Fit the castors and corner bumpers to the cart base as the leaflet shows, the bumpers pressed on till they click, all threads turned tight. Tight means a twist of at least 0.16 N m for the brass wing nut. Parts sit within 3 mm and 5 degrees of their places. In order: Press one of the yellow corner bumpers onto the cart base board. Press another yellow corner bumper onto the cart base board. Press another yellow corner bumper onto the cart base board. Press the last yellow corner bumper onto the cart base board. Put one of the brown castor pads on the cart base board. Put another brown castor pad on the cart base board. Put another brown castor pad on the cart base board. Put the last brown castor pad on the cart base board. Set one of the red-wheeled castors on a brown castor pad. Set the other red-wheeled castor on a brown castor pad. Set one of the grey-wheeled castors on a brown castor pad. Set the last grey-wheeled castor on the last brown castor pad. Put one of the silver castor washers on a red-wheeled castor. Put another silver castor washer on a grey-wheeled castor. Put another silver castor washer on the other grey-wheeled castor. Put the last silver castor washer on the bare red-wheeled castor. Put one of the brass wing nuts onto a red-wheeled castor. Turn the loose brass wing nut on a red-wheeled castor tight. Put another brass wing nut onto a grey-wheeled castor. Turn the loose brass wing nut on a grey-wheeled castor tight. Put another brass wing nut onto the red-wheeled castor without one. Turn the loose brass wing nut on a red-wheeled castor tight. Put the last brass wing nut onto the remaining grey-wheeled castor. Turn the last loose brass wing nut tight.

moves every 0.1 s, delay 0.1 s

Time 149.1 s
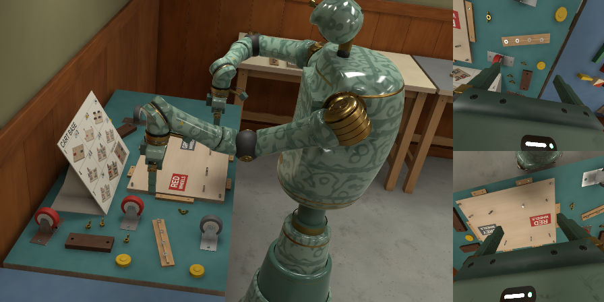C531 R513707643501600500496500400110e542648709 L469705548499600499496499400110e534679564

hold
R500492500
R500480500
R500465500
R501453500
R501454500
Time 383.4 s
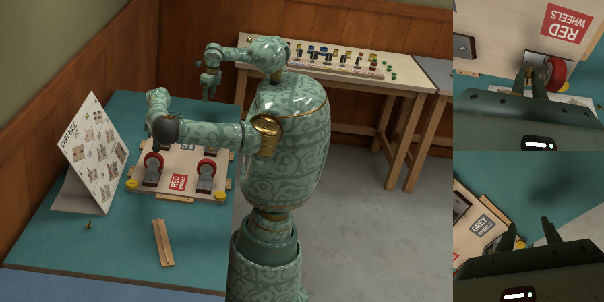C531 R504733757500600500549501587052e567690794 L458747653501600500494500400015e473684583

L501513500
L500505499
hold
hold
L501500500
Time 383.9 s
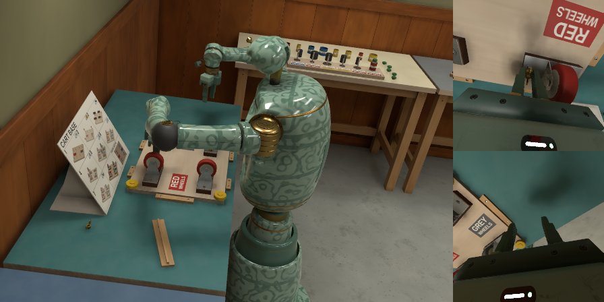C531 R504733757500600499549501587052e567690794 L458754653500600500494500400015e473688583

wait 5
L500500500500499500500
L501500500
L501502500
L501503500
L499504500
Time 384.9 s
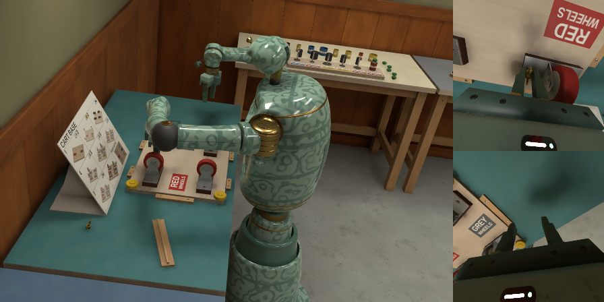C531 R504733757500600499549501587052e567690794 L458755653500600500495500400015e473689583

L498504500
L499504500
L501504500
hold
hold
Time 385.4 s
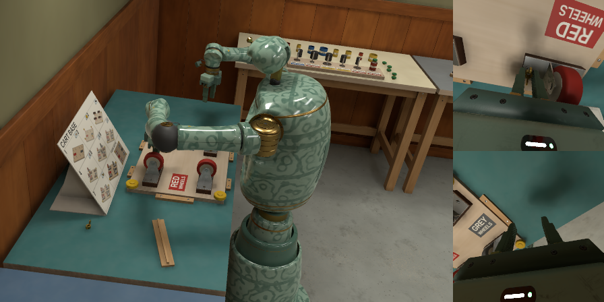C531 R505733757499600500549501587052e567690794 L458756653500600500495500400015e473690583

hold
hold
L500503500
L500506500500504500500
L500505500500522500500
L500502500501541500500e501515498
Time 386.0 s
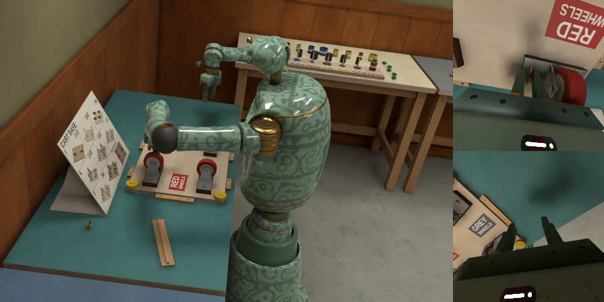C531 R505733757500600500549501587052e567690794 L458758653500600500493500400015e473691584

L500502501501551500500
L500502501501553500500
L500502501501553500500
L501502501501554500500
L501502501501553500500
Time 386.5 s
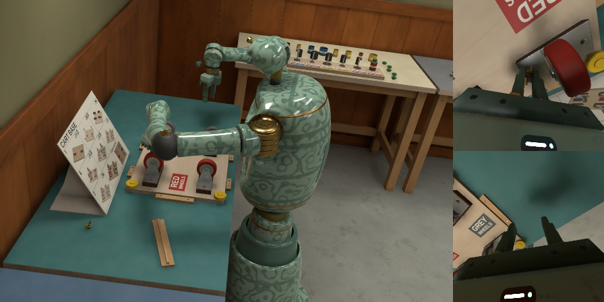C531 R505733757500600499549501587052e567690794 L458758653500600499420500440015e473698583

L501502501501550500500
L501502501501532500500
L501502501501513500500
hold
hold
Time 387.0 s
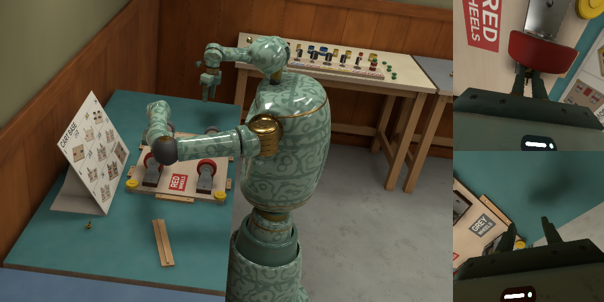C531 R505733757500600500549501587052e567690794 L458758653500600499400500503015e474702583

L500502501501500499530
hold
hold
hold
L503498501
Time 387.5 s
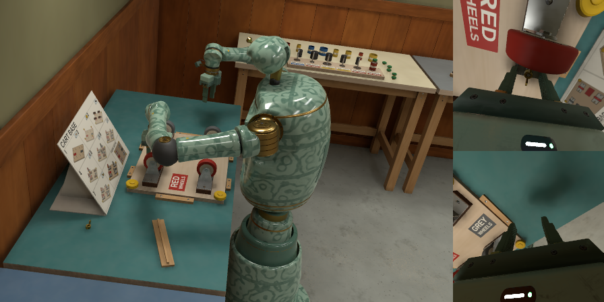C531 R504733757500600499549501587052e567690794 L458759653501600500400501504045e474702583

L511492509500501500500
L520487516
L523489512500501500500
L520496502500501500500
L517499494
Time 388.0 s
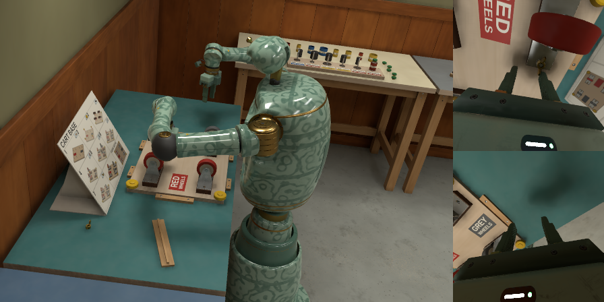C531 R504733757500600499549501587052e567690794 L465755658500600500400500505045e473699586

L513499488e502503489
L507499480
L500500474
L493500477
L489500484
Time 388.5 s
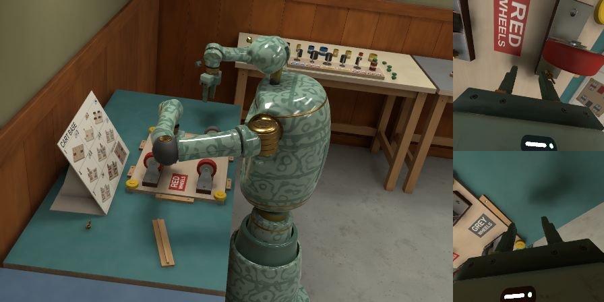C531 R504733757500600499549501587052e567690794 L469755651500600500400500506045e474700579

L485500493
L482500500
L484500506
L488500511
L494500520
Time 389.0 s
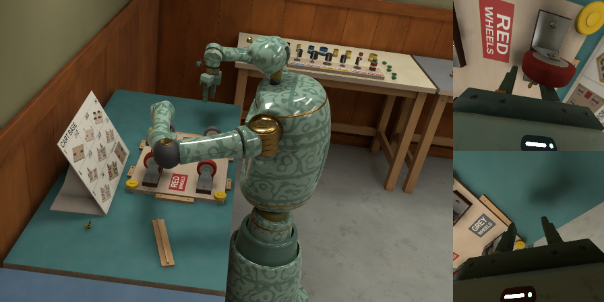C531 R504733757500600500549501587052e567690794 L462755648501600500400501505045e475700578

L500499526
L507499523
L512499516
L516499506
L518499500
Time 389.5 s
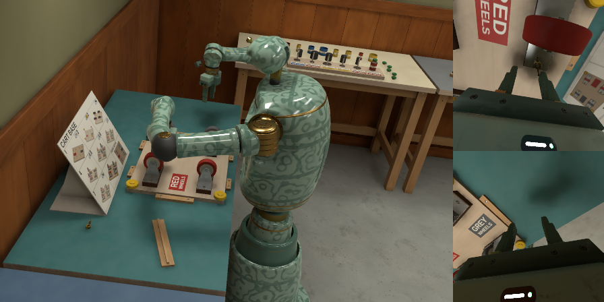C531 R504733757500600499549501587052e567690794 L463755658500600500400500505045e473700587

L517500494
L514500488
L507499479
L499499473
L493499477
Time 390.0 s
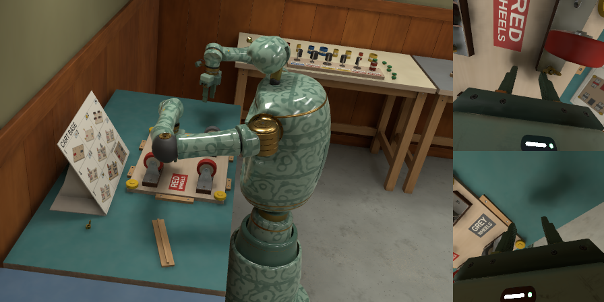C531 R505733757500600499549501587052e567690794 L470755654500600500400500506045e474699582

L489500485
L485500494
L482500499
L484500505
L487500511
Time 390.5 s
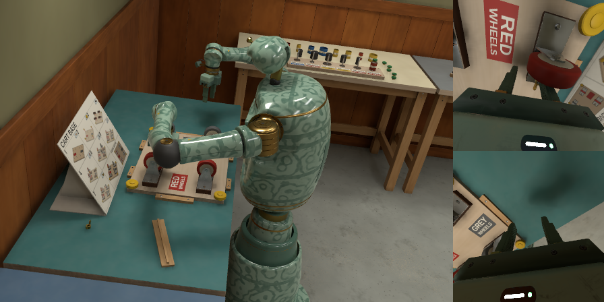C531 R505733757500600499549501587052e567690794 L464755647501600500400501506044e475699576

L494500520e496504521
L501499526
L507499524
L512499515
L516500506
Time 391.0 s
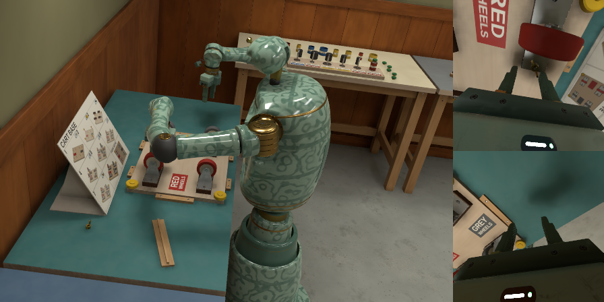C531 R504733757500600500549501587052e567690794 L461755656501600500400501505045e473700585

L519499500
L517499494
L513499488
L506500479
L500500473
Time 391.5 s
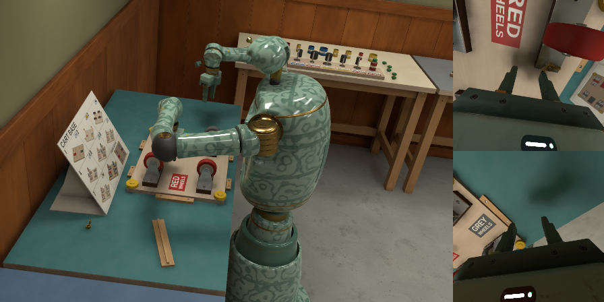C531 R504733757500600499549501587052e567690794 L469755656500600500400500505045e473699584

L494500477
L489500485
L485500494
L482500499
L483500505
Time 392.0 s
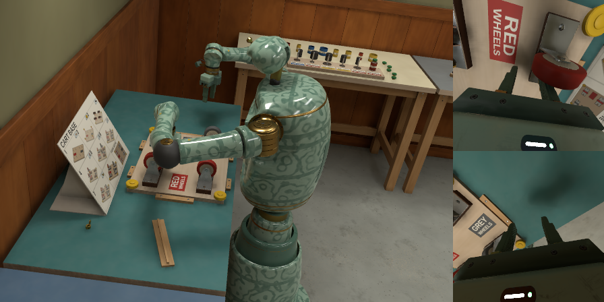C531 R505733757500600499549501587052e567690794 L466755647501600500400501506044e475700575

L487500511
L494499520
L501499526
L507499523
L512499515
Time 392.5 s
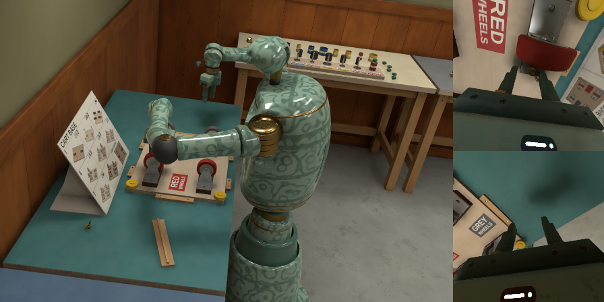C531 R504733757500600500549501587052e567690794 L461755654501600500400501505045e473700583

L516499506
L518499500
L517500494
L514500489e502503488
L507500480e504503480
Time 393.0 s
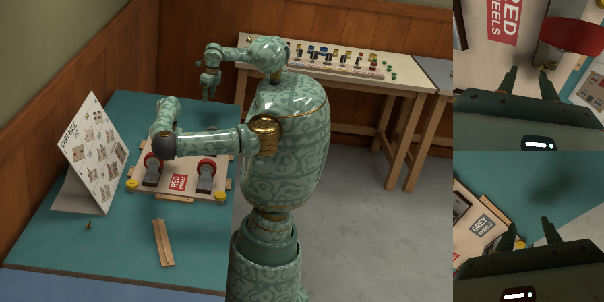C531 R504733757500600499549501587052e567690794 L468755657500600500400500506045e473699584

L500499473e505501475
L493499476
L490500484
L492500493
hold
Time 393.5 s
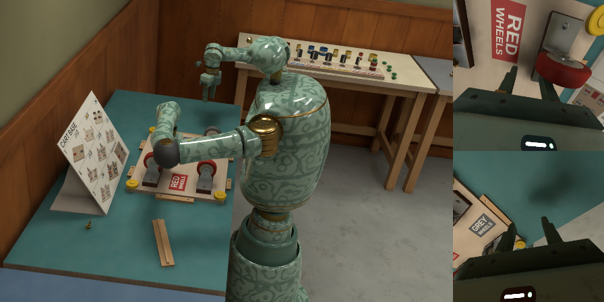C531 R505733757500600499549501587052e567690794 L467755647501600500400501506045e475700575

hold
hold
L500495499
L499491500
L494492505
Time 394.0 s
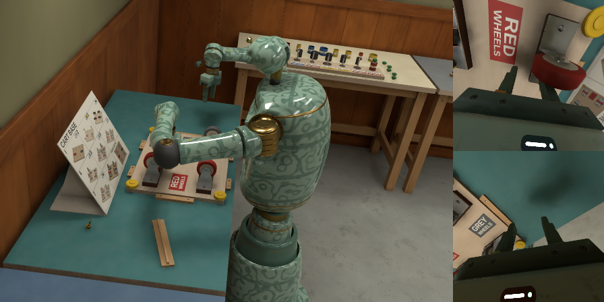C531 R504733757500600499549501587052e567690794 L467754646501600500400501505045e475699575

L488496510
L482501515
L480504516
L486509511
L495512504
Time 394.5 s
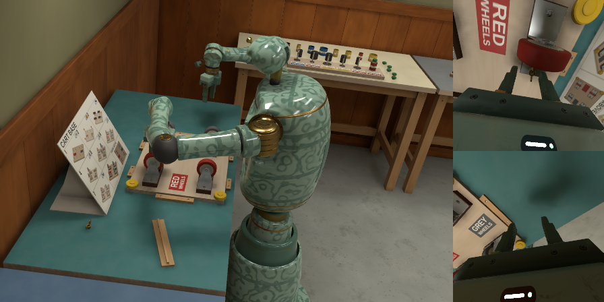C531 R504733757500600500549501587052e567690794 L459754652501600500400501505045e474699581

L500511500
L501507499500500501460
L501503499500500501460
L501501500500500500466
hold
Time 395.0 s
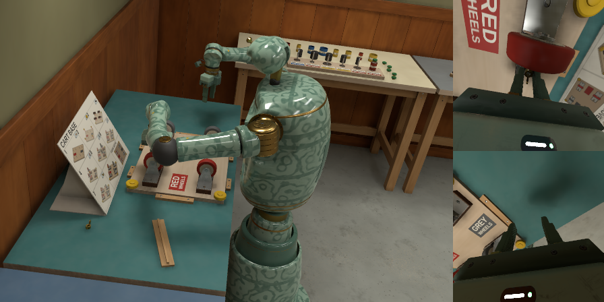C531 R504733757500600499549501587052e567690794 L458758653500600500400500505015e474702583

L500500500500503500500
L500500500500521500500
L500500500501540500500
L500500500501549500500
L500500500501551500500
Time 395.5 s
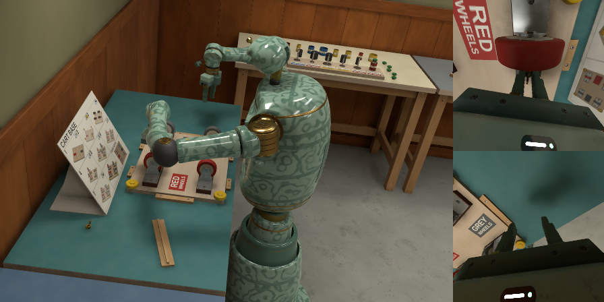C531 R504733757500600499549501587052e567690794 L458758653500600500410500543015e474705583

L500500500501552500500e504516501
L500499500501552500500
L500499500501551501500
L500499500501552501500
L500499500501552501500
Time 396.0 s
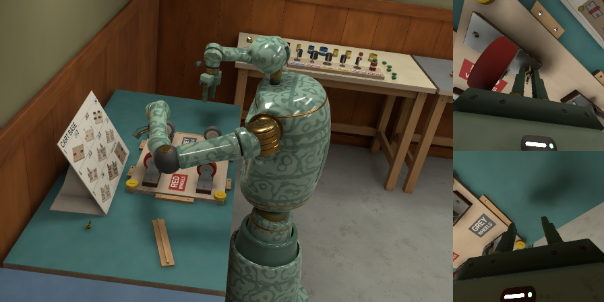C531 R504733757500600499549501587052e567690794 L458758653501600499472501596015e476710583

L501499500501552500500
L501499500501552500500e505515503
L501499499501548500500
L500499499500531500500
L500499499500514500500
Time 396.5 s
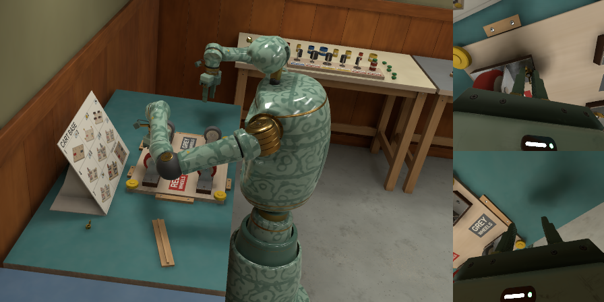C531 R504733757500600499549501587052e567690794 L458758653500600500559500581015e478717585

hold
hold
L500499499500505500520
hold
L501500500
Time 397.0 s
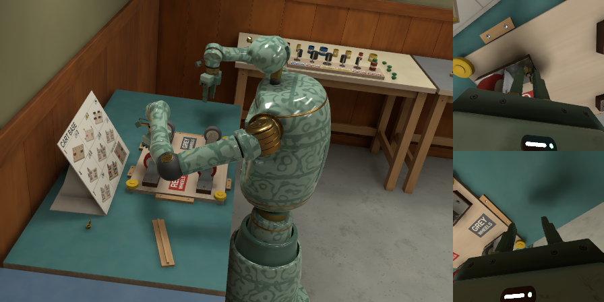C531 R504733757500600499549501587052e567690794 L458758653500600500567500574036e478718585

hold
hold
hold
L500485500
L500470500
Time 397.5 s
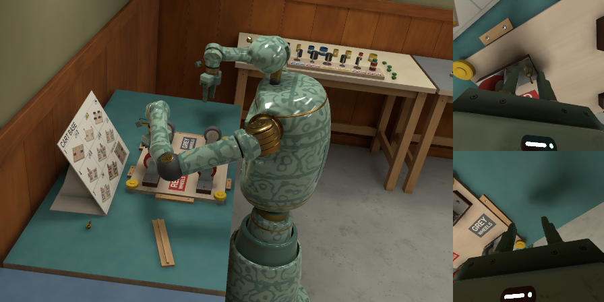C531 R504733757500600499549501587052e567690794 L458758653501600500568500573036e478718585

L500456499
L500450497500498500500
L498456489500493500500
L496469479499487500500
L492483465499478500500
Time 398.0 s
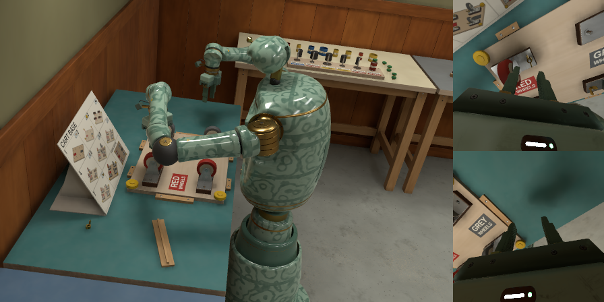C531 R504733757500600499549501587052e567689794 L458738651500600500565500576036e474701583

L489493454500470500500e509491461
L486502448500465500500
L484507445499463499503
L482509445499463499500
L480509446499463500500
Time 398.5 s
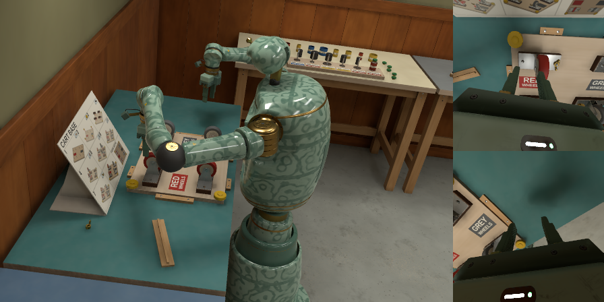C531 R504733757500600499549501587052e567690794 L451735624500600500510500600039e482695558

L478510446499463500500
L476509448499463500500
L473509449499463500500
L471509450499464501500
L470509450500463501500
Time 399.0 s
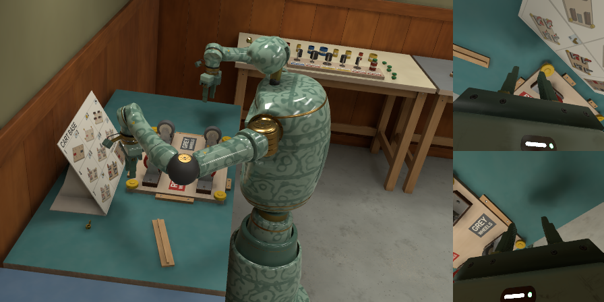C531 R504733757500600499549501587052e567690794 L441740599501600500450501587039e490695547

L469509452499463501500
L467510453499463500500
L465512456499464500500
L467518460499467501500
L471524467499472501500
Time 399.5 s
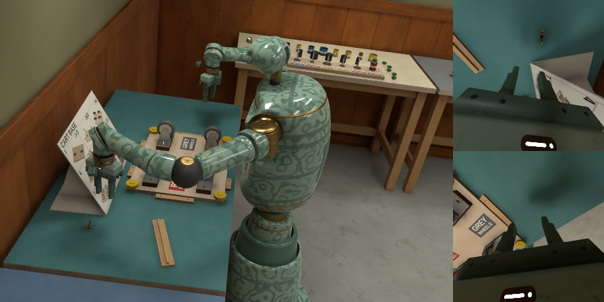C531 R504733757500600499549501587052e567690794 L424745572501600500406501535039e491696546

L480527479499482501500
L489528490499491501500
L496521498500497501500
L500513500500499501500
L500505501
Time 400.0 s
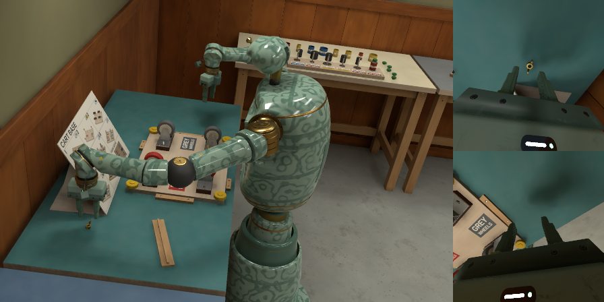C531 R504733757500600500549501587052e567690794 L416758562501600500400501505039e487701552

hold
hold
hold
hold
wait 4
L500507500500506500500
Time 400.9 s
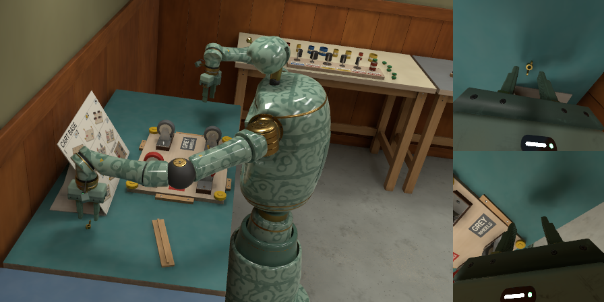C531 R504733757500600499549501587052e567690794 L415760562500600500400500505039e487701552

L500516501500510500500
L500521501500508500500
L500520500
L500515500
L501510500
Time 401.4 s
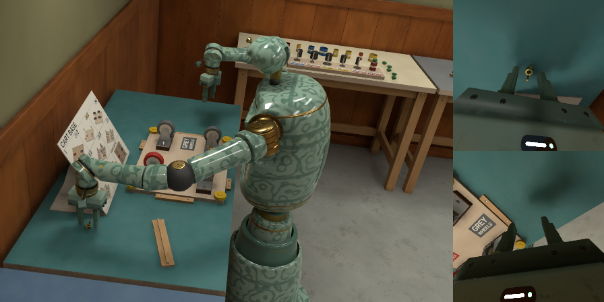C531 R504733757500600499549501587052e567690794 L415768562500600500401500515039e486706554

L501505500
hold
hold
L501502500500500499461
hold
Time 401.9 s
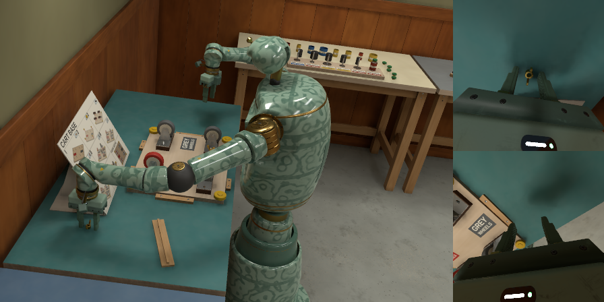C531 R505733757500600499549501587052e567690794 L415769562499600500401499515039e487706554

hold
hold
L502500499
L501488499
L501471500
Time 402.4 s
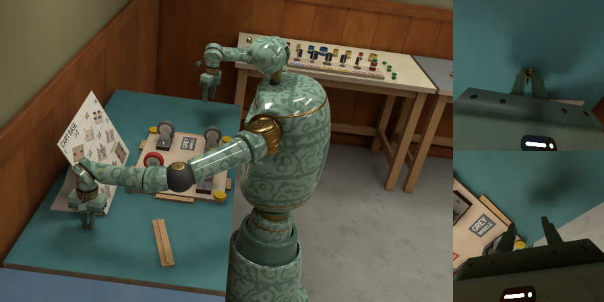C531 R504733757500600499549501587052e567690794 L415769562500600500401500515015e487706554

L502451504500498500500
L504441510500496500500
L508440521500492500500e500472495
L513447533500488500500
L518458545500484499500
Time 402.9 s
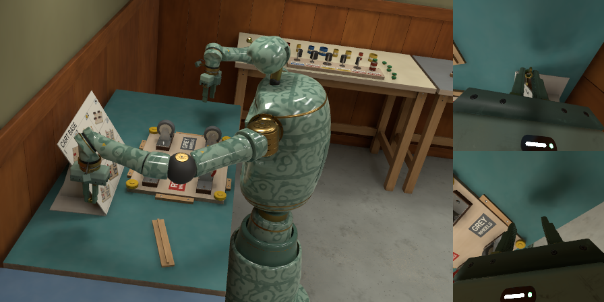C531 R504733757500600500549501587052e567690794 L417743569499600500400499507015e487696551

L521470554500480499500
L523481560500478499500
L524490562501477499500
L525497564501476499500
L525501563500476499500
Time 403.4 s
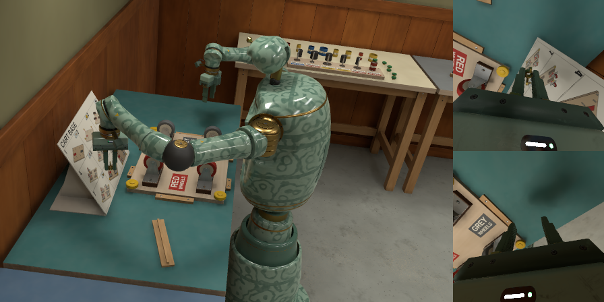C531 R504733757500600500549501587052e567690794 L427731598500600500405499470015e485687554

L525505564500477500500
L525508563501477500500
L525509563501477500500
L525510562501477499500
L525510562500477500500
